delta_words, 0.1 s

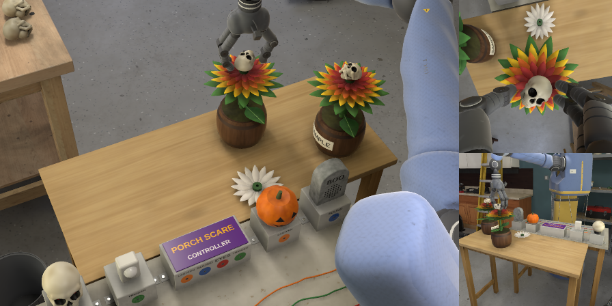R 73 1199 1375, 0 100 1, -98 0 -21, 72, tips 0 -48 177, 15 47 178, -15 47 178. Base. Camera 1499, 2 76 65, 100 -2 0

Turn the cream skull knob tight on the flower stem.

R away 1 ccw 25 close 1t500500500i500500500m500500500 B500500500
